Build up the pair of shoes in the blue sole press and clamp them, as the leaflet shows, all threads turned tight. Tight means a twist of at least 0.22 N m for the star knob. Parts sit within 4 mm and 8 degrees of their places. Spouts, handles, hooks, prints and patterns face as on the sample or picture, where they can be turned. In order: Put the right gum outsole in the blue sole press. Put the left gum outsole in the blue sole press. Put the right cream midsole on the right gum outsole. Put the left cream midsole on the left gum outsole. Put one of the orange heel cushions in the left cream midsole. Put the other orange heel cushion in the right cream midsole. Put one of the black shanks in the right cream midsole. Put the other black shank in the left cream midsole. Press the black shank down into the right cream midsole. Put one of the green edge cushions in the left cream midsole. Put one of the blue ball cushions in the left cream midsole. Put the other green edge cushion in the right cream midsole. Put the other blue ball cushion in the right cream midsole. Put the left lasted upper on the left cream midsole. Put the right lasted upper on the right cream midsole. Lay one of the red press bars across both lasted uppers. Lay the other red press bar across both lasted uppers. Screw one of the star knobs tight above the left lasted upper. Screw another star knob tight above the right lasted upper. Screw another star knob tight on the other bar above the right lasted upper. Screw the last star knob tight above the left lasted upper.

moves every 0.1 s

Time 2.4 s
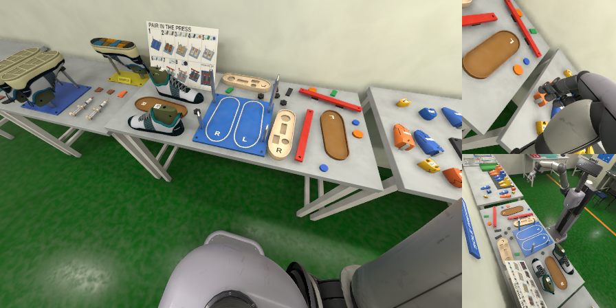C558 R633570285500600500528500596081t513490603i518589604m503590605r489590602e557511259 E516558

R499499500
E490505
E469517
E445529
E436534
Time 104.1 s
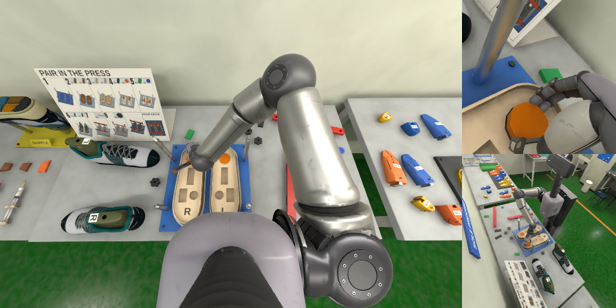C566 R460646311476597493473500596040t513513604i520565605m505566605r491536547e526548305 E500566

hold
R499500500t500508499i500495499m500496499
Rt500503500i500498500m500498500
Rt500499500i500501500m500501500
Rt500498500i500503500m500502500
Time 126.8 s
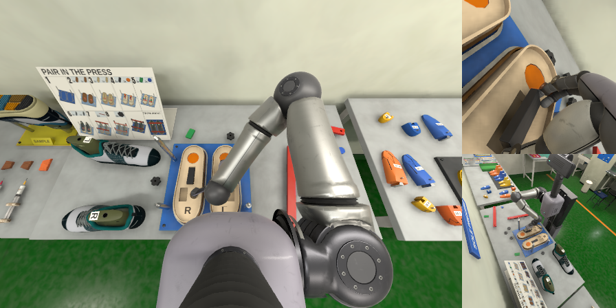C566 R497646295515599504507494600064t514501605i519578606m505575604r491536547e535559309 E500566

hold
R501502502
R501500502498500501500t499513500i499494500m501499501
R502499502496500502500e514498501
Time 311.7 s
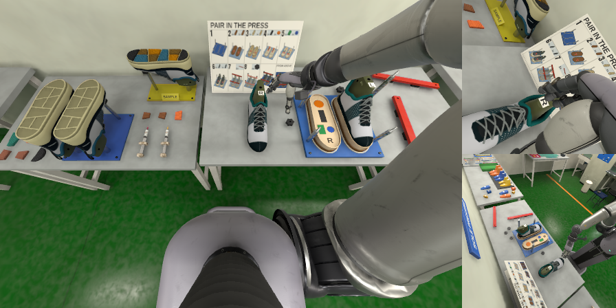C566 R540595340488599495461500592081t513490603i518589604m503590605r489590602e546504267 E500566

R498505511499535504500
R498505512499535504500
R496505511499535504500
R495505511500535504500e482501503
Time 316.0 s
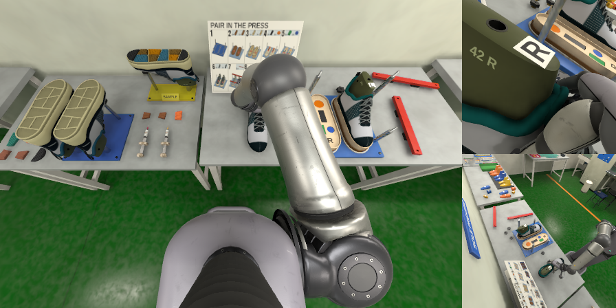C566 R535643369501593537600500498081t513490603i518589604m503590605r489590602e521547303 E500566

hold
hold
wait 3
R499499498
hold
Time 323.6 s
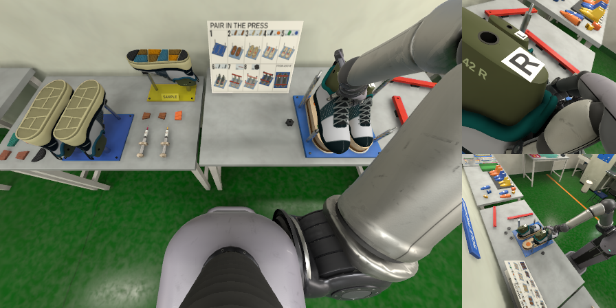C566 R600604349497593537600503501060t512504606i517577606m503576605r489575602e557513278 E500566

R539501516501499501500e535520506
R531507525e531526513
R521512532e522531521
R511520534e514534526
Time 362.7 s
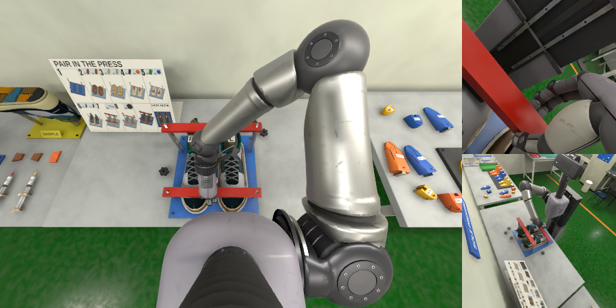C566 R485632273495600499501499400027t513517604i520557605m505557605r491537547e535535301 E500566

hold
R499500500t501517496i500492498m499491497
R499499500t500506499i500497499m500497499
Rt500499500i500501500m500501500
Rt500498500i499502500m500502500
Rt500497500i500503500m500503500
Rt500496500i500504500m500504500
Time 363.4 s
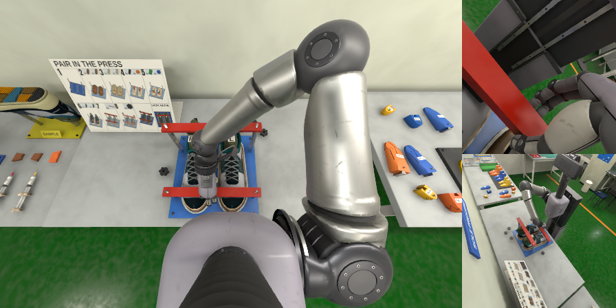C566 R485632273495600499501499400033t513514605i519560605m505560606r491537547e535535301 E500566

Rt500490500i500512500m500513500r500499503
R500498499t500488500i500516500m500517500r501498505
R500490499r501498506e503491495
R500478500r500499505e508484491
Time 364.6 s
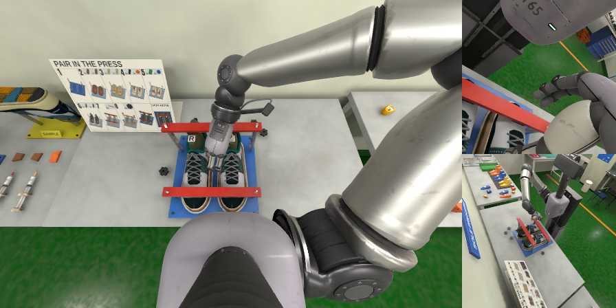C566 R496594294495600501456499410063t513502604i519576605m505577606r491534555e562519284 E500566

R533480567499535499500
R534488568500535498500
R534498569500535498500
R534506569500535499500
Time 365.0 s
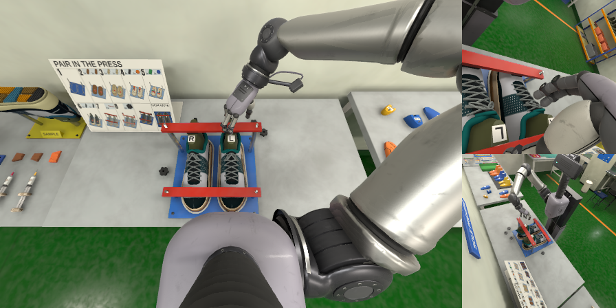C566 R508590317497600501423499436063t513502604i519576605m505577606r491534555e570521281 E500566

R534517569499535499500
R533525568499535499500
R531535565499533499500
R529543561500532499500
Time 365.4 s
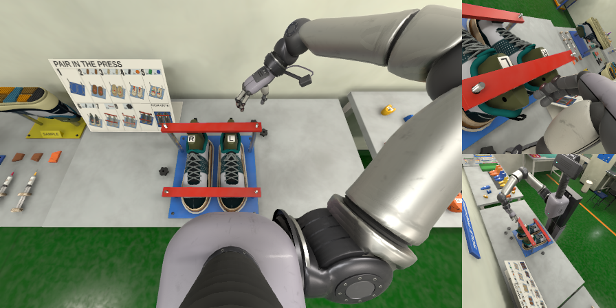C566 R520599340498600500404498471063t513502604i519576605m505577606r491534555e572528286 E500566

R526553554500530499500
R522561547500527499500
R517569538500523499500
R512574529501520499500
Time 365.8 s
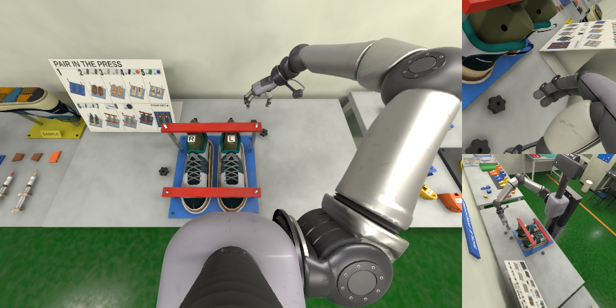C566 R528620356499600499400499502063t513502604i519576605m505577606r491534555e571540295 E500566

R507574519501515499500
R503567510501511500500
R500546504
R499523500501503500500
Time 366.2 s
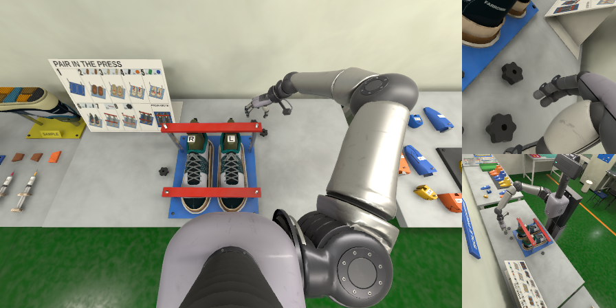C566 R530641359499600500401499515063t513502604i519576605m505577606r491534555e570554300 E500566

hold
hold
hold
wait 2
R498498499
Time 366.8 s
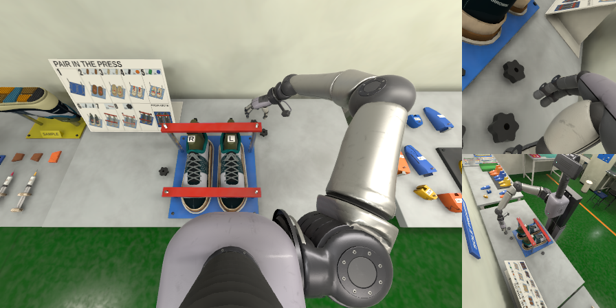C566 R530641359499600500401499515063t513502604i519576605m505577606r491534555e571555300 E500566

hold
hold
hold
R498501499500506500500t500504500i500495500m500496500
R498504499500512500500t500505500m500495500
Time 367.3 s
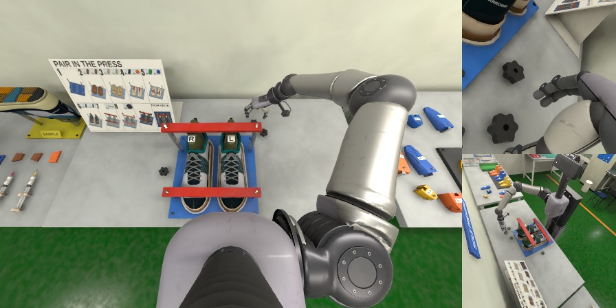C566 R530641359499600501401499517061t513502605i519575605m505576606r491534555e571555300 E500566

R498507499499518499500t500505500
R498509500499520499500t500506500i500497500
R498513500500519499500t500501500i501500500
R498517500500517500500
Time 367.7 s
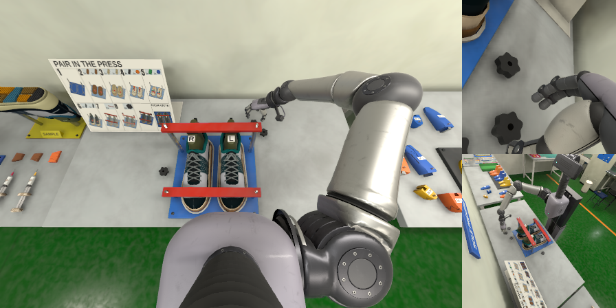C566 R529645360500600500408500540051t513508605i520571605m505572606r491534555e571554300 E500566

R499522499500512500500i500501500
R499524499
R499521499
R499516499
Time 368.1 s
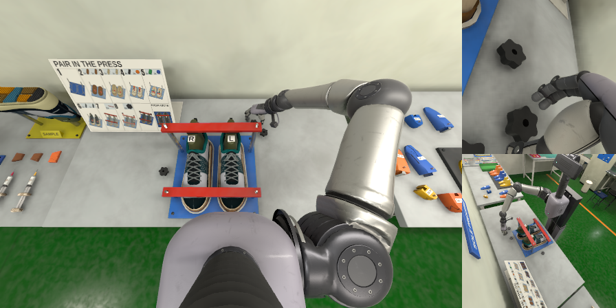C566 R529652359500600499412500547052t513507605i520572605m505572606r491534555e571558301 E500566

R499509499
hold
R499500499
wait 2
Rt500505500i500495500m500495500
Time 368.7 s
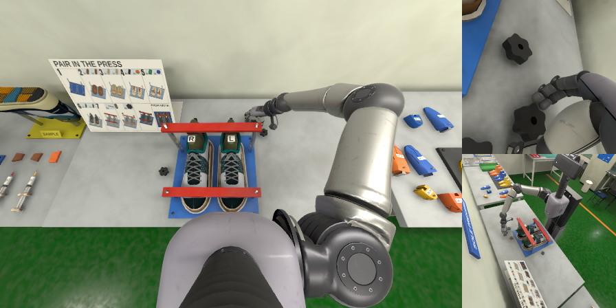C566 R529655359500600500412500547052t513507605i520572605m505572606r491534555e571560301 E500566

hold
Rt500505500i500495500m500495500
Rt500504500i500495500m500495500
Rt500504500i500495500m500494500
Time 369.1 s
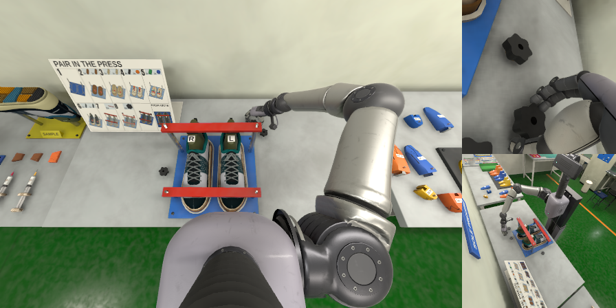C566 R529655359500600499412500547041t513512605i520566605m505566606r491534555e571560301 E500566

Rt500504500i500495500m500494500
Rt500504500i500495500m500494500
Rt500504500i500496500m500494500
Rt500499500i500495500m500499499
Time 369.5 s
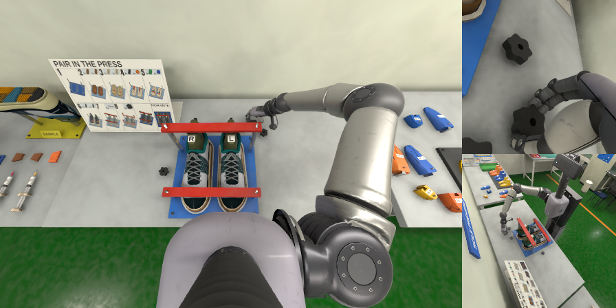C566 R529655359500600499412500547032t513515605i520560605m505560606r491534555e571560301 E500566

Rt500504499i500499500m500498499
Rt501513498i500496499m500495498r500500498
Rt501521495i499494498m500491497
R499495499t501521495i499491498m500490497r500500498
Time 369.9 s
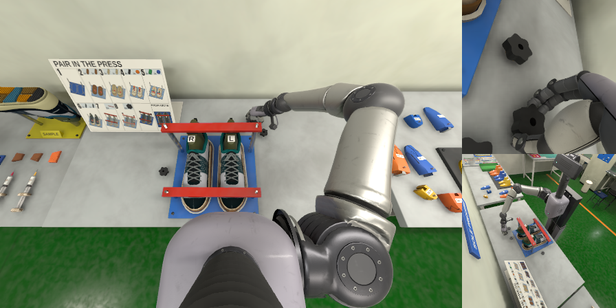C566 R529655359500600499412500547030t513517604i520560605m505559605r491534554e571560301 E500566

R499487499i499490498m500489497r500500498
R499474499500498500500r500500498
R499460498500496500500t502520495r500500498e499469494
R498445497500492500500m499489496r500500498
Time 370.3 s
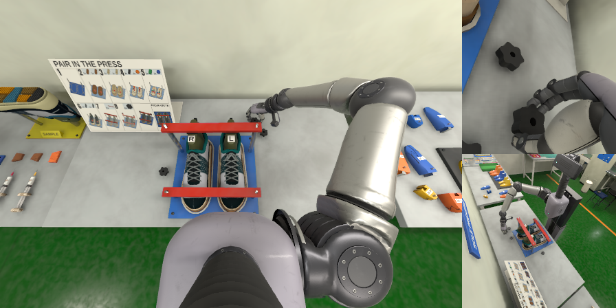C566 R529648359500600500411500546029t513517604i520559605m506559606r491534551e571555300 E500566

R498432493500487500500
R497423489500482500500r500501498
R497420484500476500500
R496424479500471499500
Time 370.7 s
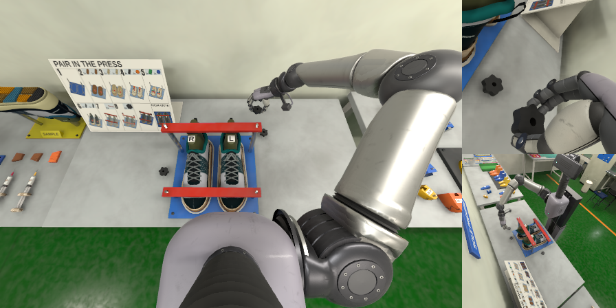C566 R529624357500600500404500528029t513517604i520559605m505559605r491535549e572539294 E500566

R496431475500467499500r500501498
R495442473500465499500
R495452472500465500500
R495461472499465500500
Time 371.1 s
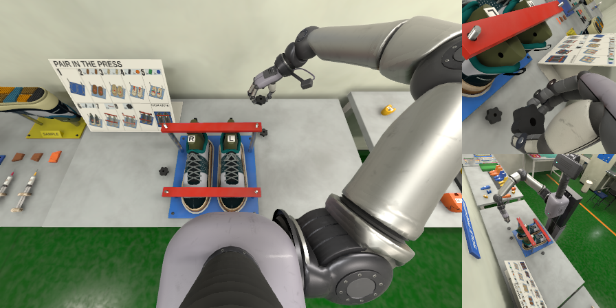C566 R527603348501600501401501489029t513517604i520559605m505559605r491536547e572531289 E500566

R495468472499464500500
R494474472499464500500
R494480472500464500500
R494485472500465500500
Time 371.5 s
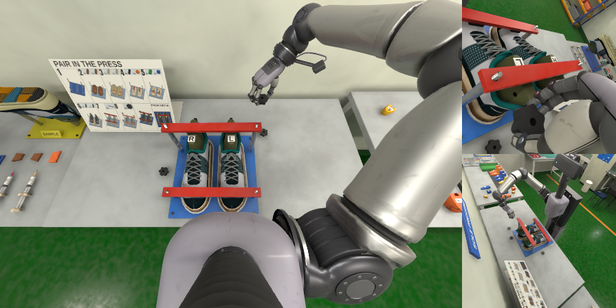C566 R526593339500600500414500449029t513517604i520559605m505559605r491536547e571529288 E500566

R494489472500465499500
R494493472500465499500
R494497473500465499500
R495503474500465500500
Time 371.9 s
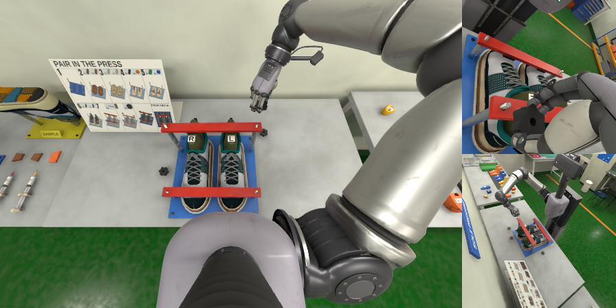C566 R524590329501600501442501418029t513517604i520559605m505559605r491536547e569527288 E500566

R496509476499466500500
R496515481499471500500
R497519488500478500500
R498518493500486500500
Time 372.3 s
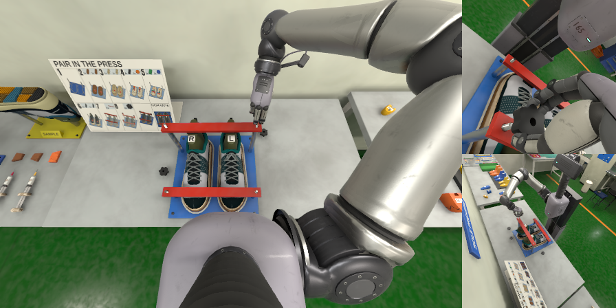C566 R523594323500600501475501403029t513517604i520559605m505559605r491536547e566528290 E500566

hold
R499505498
hold
hold
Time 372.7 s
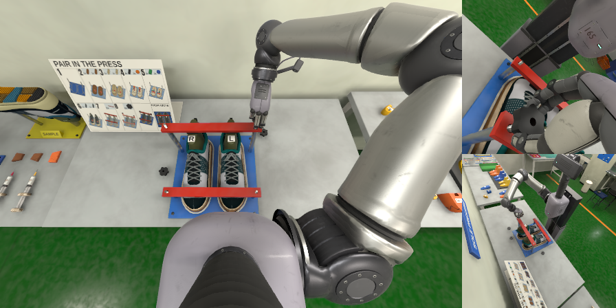C566 R523598322500600500481500402029t513517604i520559605m505559605r491536547e566529291 E500566

hold
R498500500
R498502500499500500500
R497504499
R498505499
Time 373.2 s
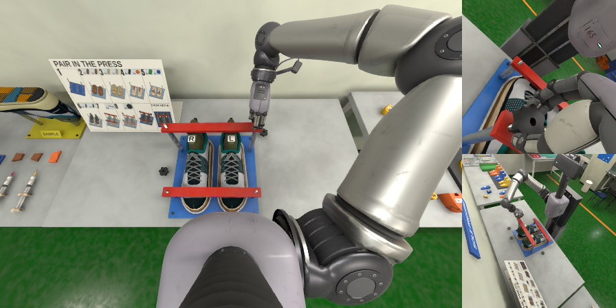C566 R523599322500600500481500402029t513517604i520559605m505559605r491536547e565529291 E500566

R499505499
R499506499
R499506499
R499506499
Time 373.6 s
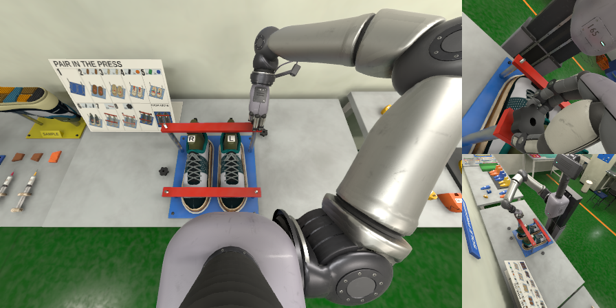C566 R523601322500600500480500402029t513517604i520559605m505559605r491536547e565530292 E500566

hold
hold
hold
R498501499500519500500t502530490i498485496m500486495e507496494
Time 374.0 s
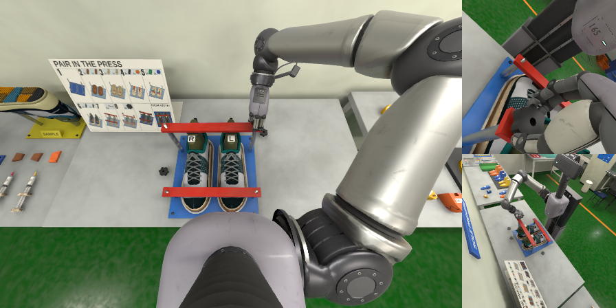C566 R523602322500600500480500402029t513517604i520559605m505559605r491536547e565530292 E500566

R498501499500539500500t503536485i498482494m500482493
R498500499500554500500t503538484i498481493m499481492
R498500500500559500500
R498500500500560500500
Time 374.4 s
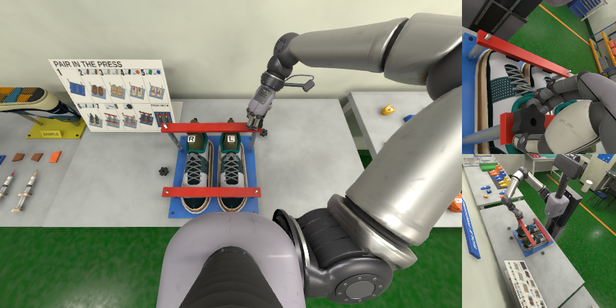C566 R522602322500600500428500430028t512517604i520558605m505558605r491536547e572528286 E500566

R498500500500557500500
R498500500500541500500
hold
hold
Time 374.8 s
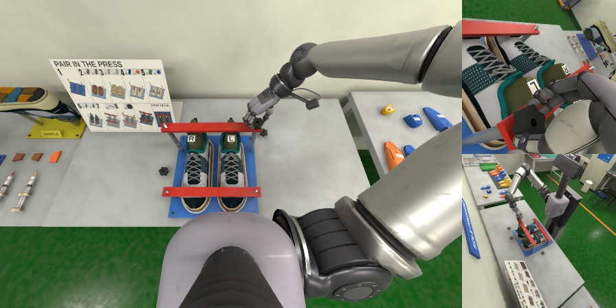C566 R522602322500600500405500468028t511517604i520558605m504558605r491536547e578524278 E500566

hold
Rt506538484
Rt505530490i498486496m500485495
Rt501511498i499495499m500495499
Rt500499500i500501500m500501500
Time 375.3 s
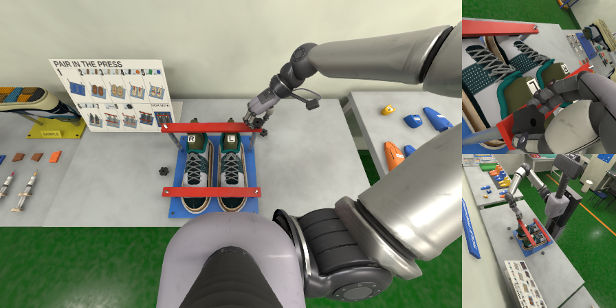C566 R522602322500600500405500468029t512517605i520558605m505559606r491536547e579524278 E500566

Rt499498500i500502500m500502500
R499500500t500497500i500503500m500503500
Rt500497500i500504500m500504500
R498499499t500490499i500512500m500511499r500499503
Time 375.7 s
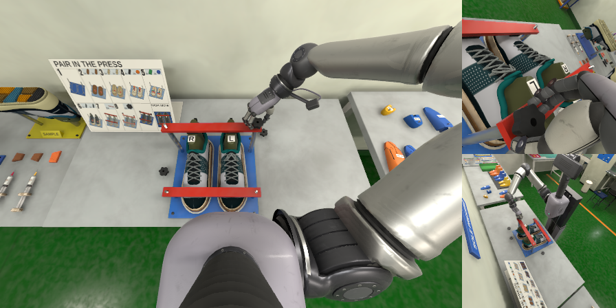C566 R522602322500600500405500468036t511513605i520562605m505562606r491536547e579524277 E500566

R492499498t501493499i500509500m500509499r500498505
R487499495t501496500m500506500r500498506
R488499488500498500500t501500500
R492500480501495500500r500500503
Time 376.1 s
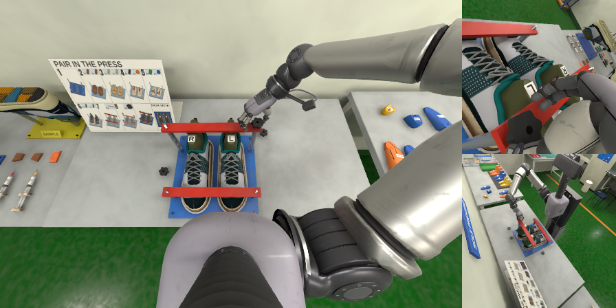C566 R520602321500600500405500468054t512504604i520570605m505571605r491534553e578524278 E500566

R489500476500493500500t501504500
R482499478500493500500t502507501
R474499490500493500500t501509501r500500501
R473499505500493500500t499510500
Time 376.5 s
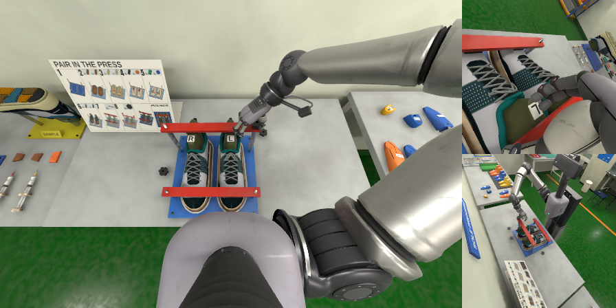C566 R514602315500600500409500460052t517506605i520571605m505571605r491534555e575522279 E500566

R481500519500492500500t497509500
R493500527500492500500t494505500
R509501526500492500500t493500500
R522501519501492500500t494496500
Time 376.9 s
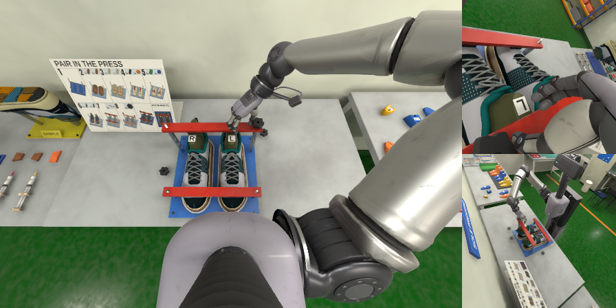C566 R512602321501600500412500452041t513518604i520571605m505571605r491534555e572525284 E500566

R529501504501492500500t497492500
R529501490500492500500t500490500
R520500477500493500500t504490500
R509500469499493500500t508493500
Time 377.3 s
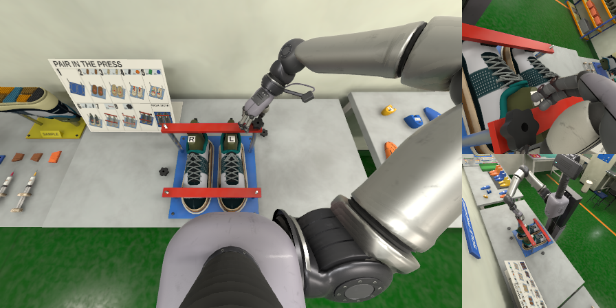C566 R520602320500600500417500445052t504506603i520571605m505571605r491534555e576526281 E500566

R493499470500493500500t510498501
R480499476500492500500t508503501
R472499492500492500500t504505501
R473500506500492500500t501507500
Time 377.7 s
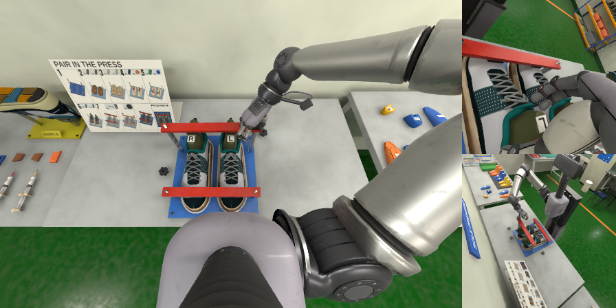C566 R516602313500600500422500438056t518502604i520571605m505571605r491534555e575525281 E500566

R481500519500493500500t497508500
R493500527500492500500t494504500
R509501527500492500500t492498500
R522502521500492500500t490492500
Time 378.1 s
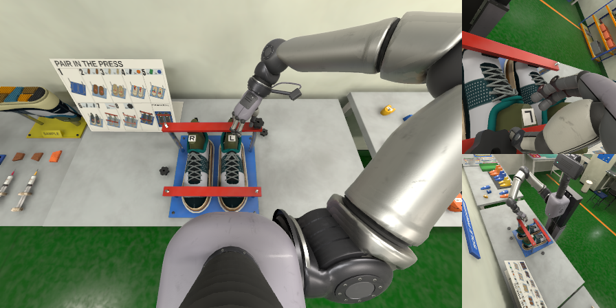C566 R513602319500600500427500431039t517520604i520571605m505571605r491534555e571527287 E500566

R531502507500492500500t492487501
R532502492500493500500t498485501
R522500477500493500500t503489501e515495485
R509500469500493500500t506494500
